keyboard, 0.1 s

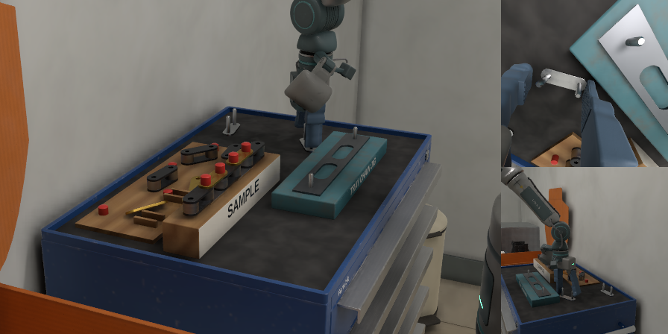R 124 533 1450, 0 100 0, 15 0 -99, 72. Base. Camera 558, 0 38 93, 100 -1 0

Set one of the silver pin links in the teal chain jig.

> x24
